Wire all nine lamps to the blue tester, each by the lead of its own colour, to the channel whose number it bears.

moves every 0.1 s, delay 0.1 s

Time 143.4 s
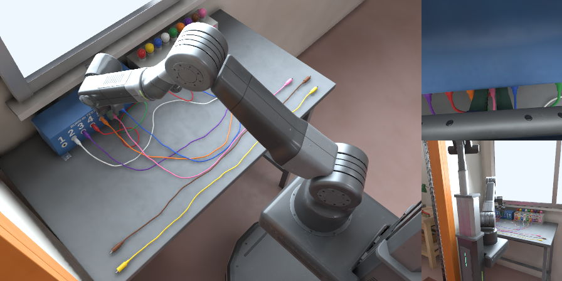C557 R427748435488599512571500570010e497636386

hold
hold
hold
R502497500
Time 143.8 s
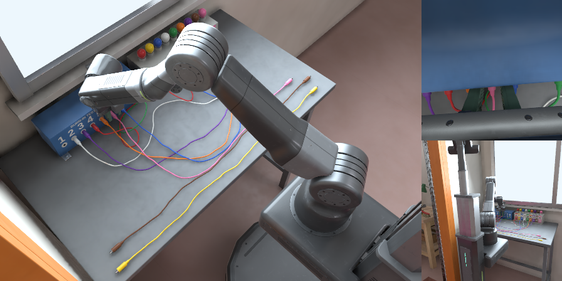C557 R427748435488598513571499570024e497636386

R507490500500504501500
R514482501500508501500
R523477503500511500500
R531477506500514500500
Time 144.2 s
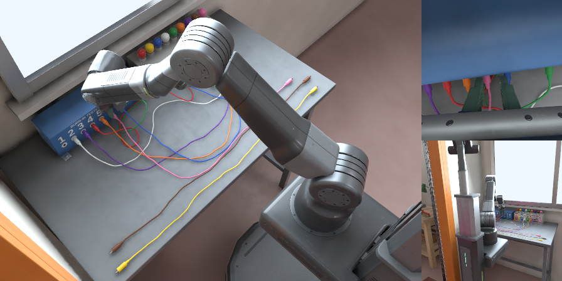C557 R431743435489598514576500565024e499632386

R540482509500515500500
R545488512499515500500
R549493513500515500500
R552496514500516499500
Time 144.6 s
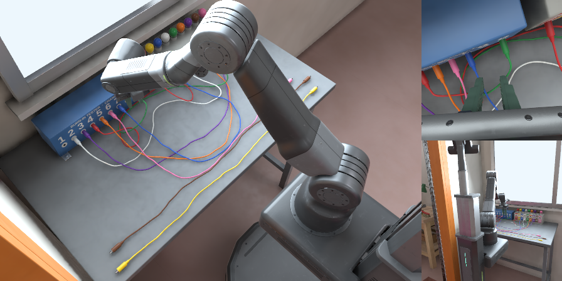C557 R450737440492598516590500544024e512621386

R554498515500515499500
R554500516500515500500
R554501516500515500500
R554501515500515500500
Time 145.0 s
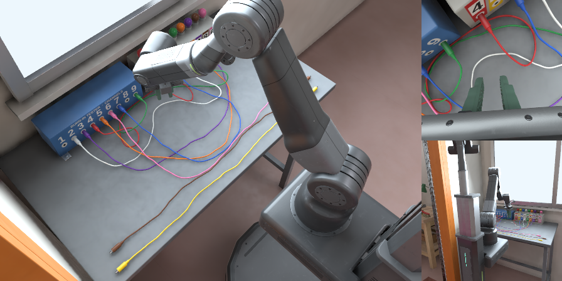C557 R470736445495598517597500525024e520616388

R554501515500515500500
R554500516500516500500
R553500516500516499500
R553500516500515499500
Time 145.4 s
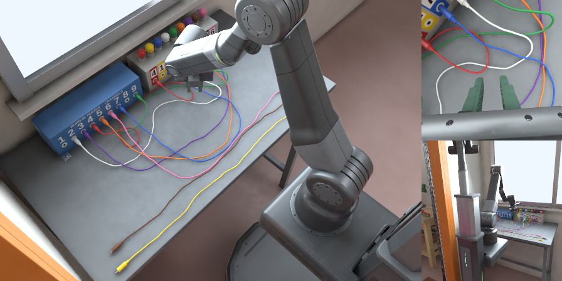C557 R493737452499599517600501502024e530611392

R553500516501515499500
R554499516501515500500
R553500516500515500500
R553500516500515500500
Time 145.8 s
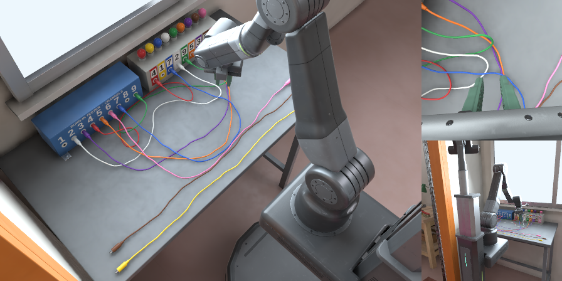C557 R516737459503598517598500480024e539608396

R553501516500515499500
R553500515500516499500
R553501515500516499500
R552503516501515500500
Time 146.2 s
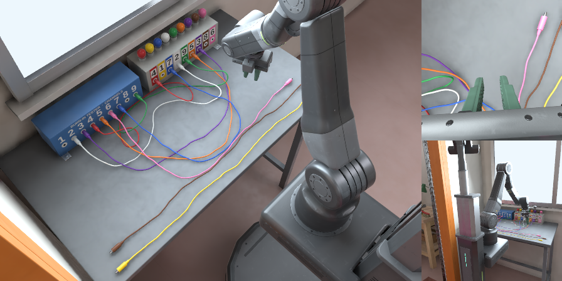C557 R539738466507599515591500458024e548607401

R550505515501515500500
R546506513500515499500
R541508512500515499500
R535509511500515499500
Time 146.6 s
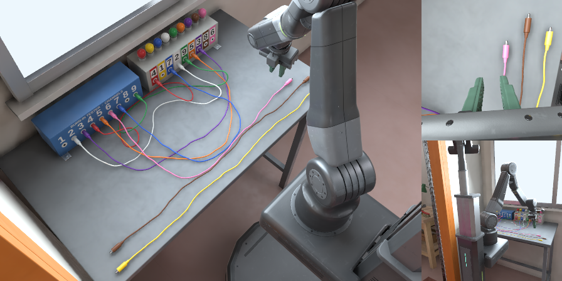C557 R559740472510599513579500439024e557609408

R527508508501512500500
R519507505501508500500
R510503502500505500500
R503501500
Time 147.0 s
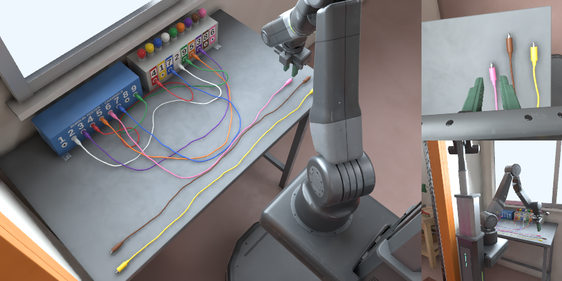C557 R570744476512599512568500427024e561611414

hold
hold
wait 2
R499499498
hold
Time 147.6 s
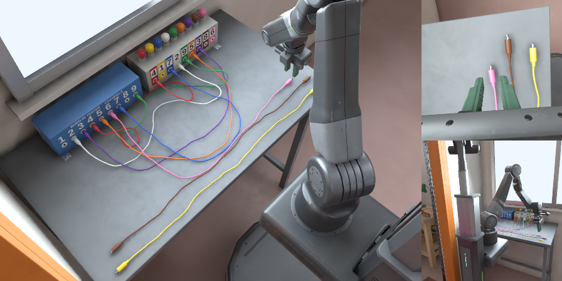C557 R570744476512599511567500426024e561612415

hold
hold
R499510498500497500500
R499521497500495500500
R499525497500496499500
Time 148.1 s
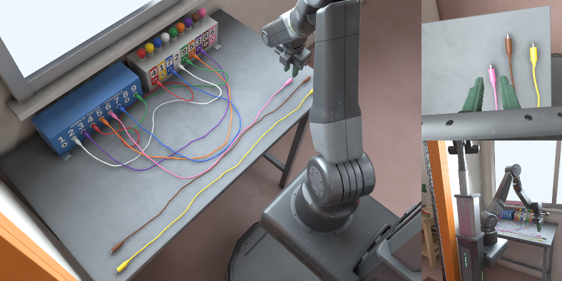C557 R570747475512599512569500428024e560614417

R499522498501498500500
R499516499501499500500
R500510499
R500505499
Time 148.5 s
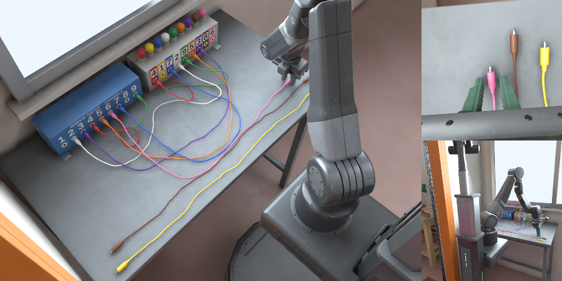C557 R570755475512598513572500430024e559618422

hold
hold
hold
R500499499500500500476
hold
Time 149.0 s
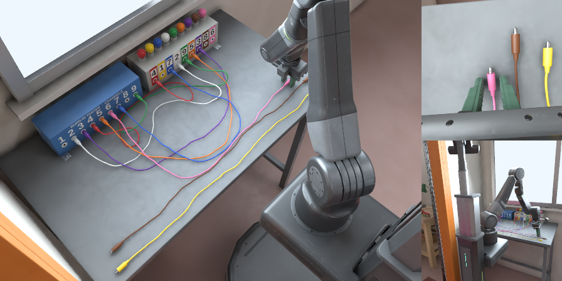C557 R570757475512598513572500430024e559618423

hold
hold
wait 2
R498494499500497500500
R495485501500493500500
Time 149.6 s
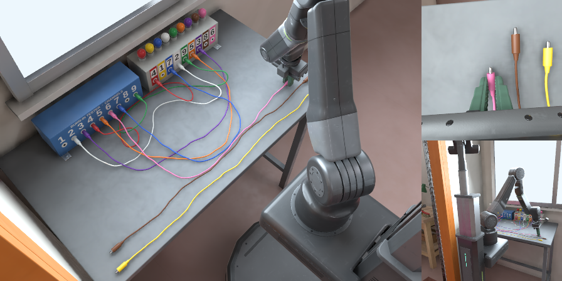C557 R570757475512598513572500430010e559618423

R491476504500488500500
R488470506500484500500
R484468509500482500500
R481469511500482500500
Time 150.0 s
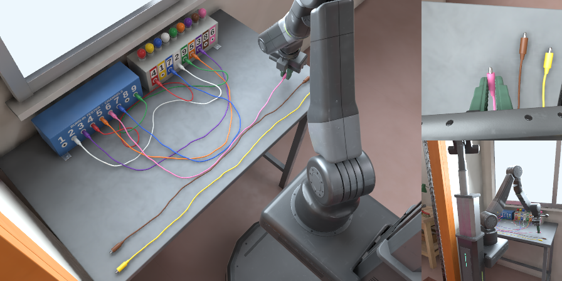C557 R566748477510598514582500443010e559614417

R478475513500482500500
R475482514500481500500
R473488516500481500500
R472493517500481501500
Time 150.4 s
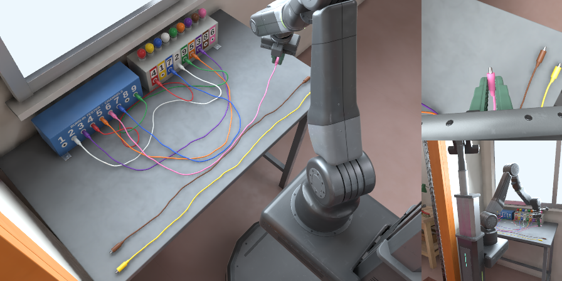C557 R555737484506598517596499471010e557611412

R471497518500482501500
R470499518500482500500
R469500518500481500500
R469501518500481500500
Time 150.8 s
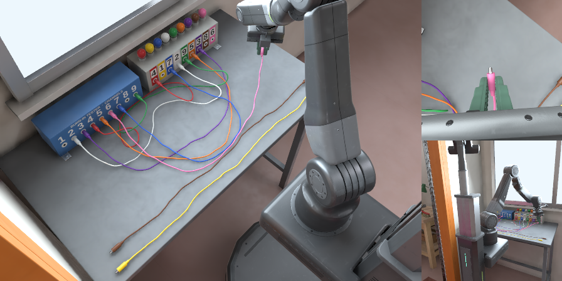C557 R544735491501599517600500495010e553614415

R469501519500481500500
R470502519500481500500
R470504518501482501500
R471506517501482501500
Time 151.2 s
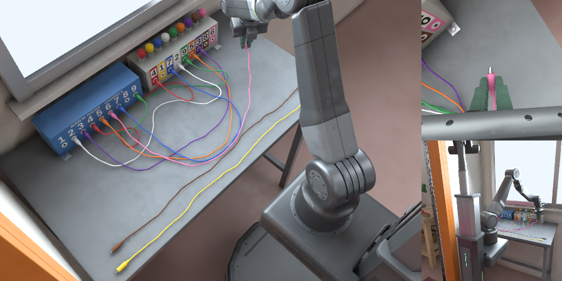C557 R531736499497599516597499523010e548619420

R474509516500481500500
R475512515500481500500
R477514514500482501500
R480515512500482501500
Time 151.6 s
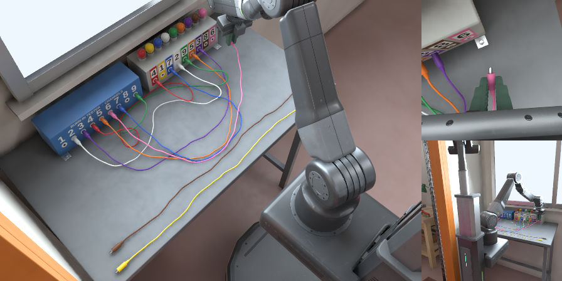C557 R519741507492599515587500549010e542627426

R484514510501483500500
R487513507501487500500
R492508504500492500500
R497503501
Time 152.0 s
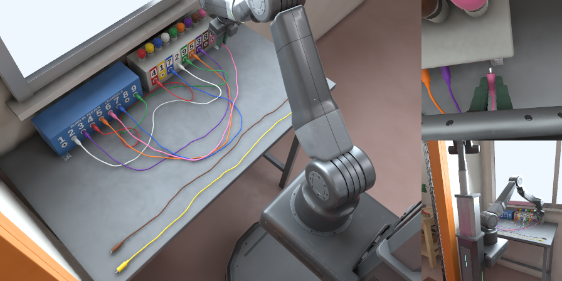C557 R512747512489599513573500568010e538635431

hold
R500499499
hold
R499499500
R497498502
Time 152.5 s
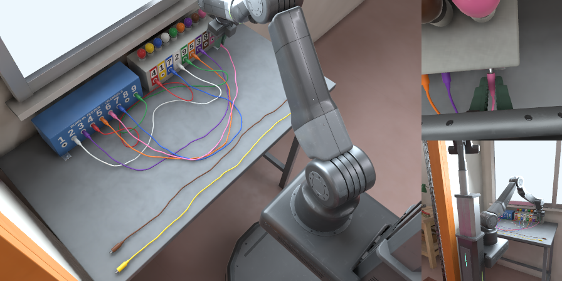C557 R511748512488599512571500570010e538636432

R496498504
R495499504
R495500504
R495499504
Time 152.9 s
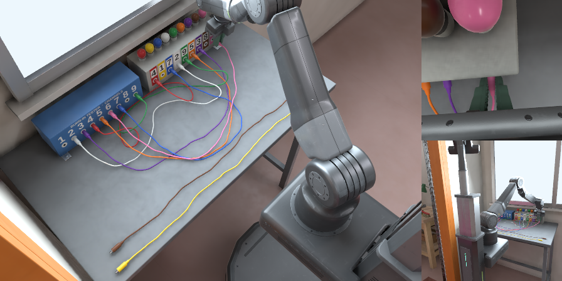C557 R509748514488599512571500570010e537638433

R493499506
R491500508
R491500508
hold
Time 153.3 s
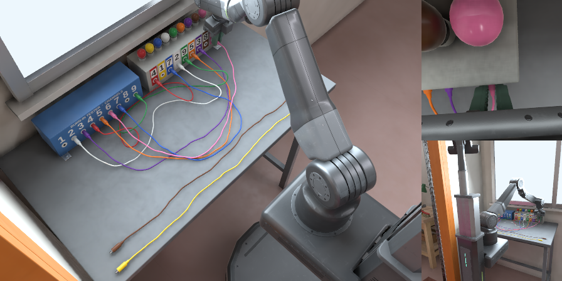C557 R508748515489599511571500570010e536640434

hold
R498499502
R501499499
R501499498
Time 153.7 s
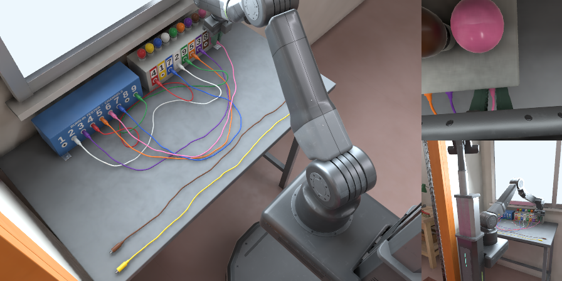C557 R508748516489599511571500570010e536640434

hold
hold
R500498498501500500514
hold
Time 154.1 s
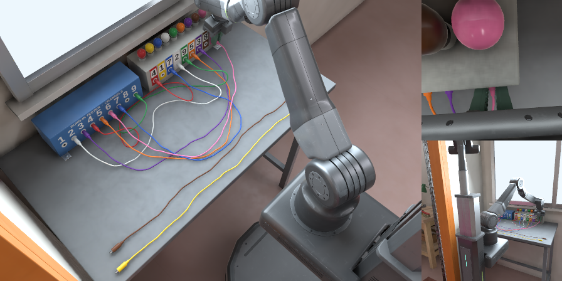C557 R508748516488599512571500570010e536639434

hold
hold
hold
hold
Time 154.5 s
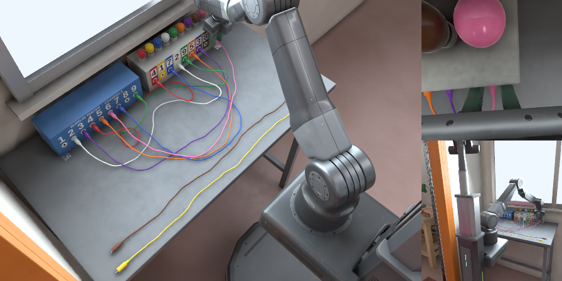C557 R508748515488598513571499570024e536638433

R503497498500502500500
R507492495500507500500
R513487492500512501500
R518484488500516500500
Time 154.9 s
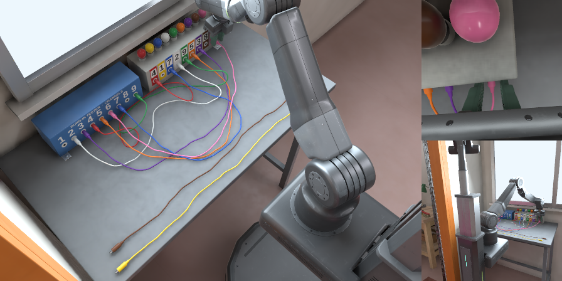C557 R509746515489598513574499567024e537637432

R522483486500518500500
R525484485500519500500
R530486484500519500500
R533489483500519500500
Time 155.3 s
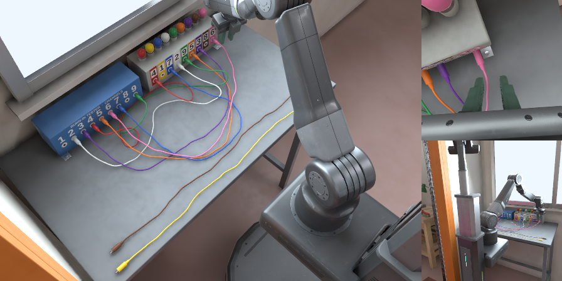C557 R518740509492598516589500546024e542628427

R536493482500519500500
R538496481500519500500
R539497480500519500500
R540498480500519499500
